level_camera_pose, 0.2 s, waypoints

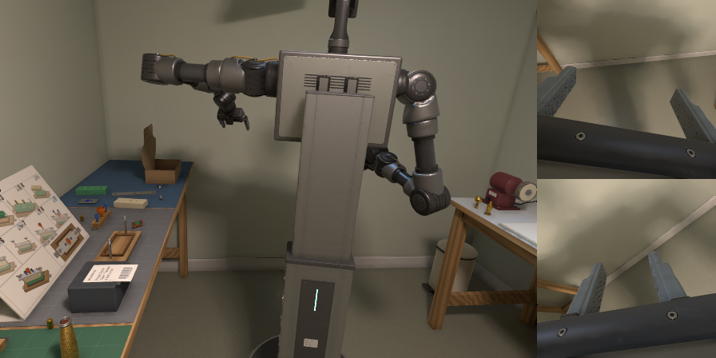R 450 397 1523, -9 50 86, 91 39 -13, 50. L -141 253 1575, 17 67 72, 97 0 -23, 110. Base. Camera 596, 2 31 95, 100 -6 0
R613599631491550586591539487050 L465563644517567572597500477110 B500500500

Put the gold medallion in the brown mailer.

R612600631491551586591539487050 B542502546
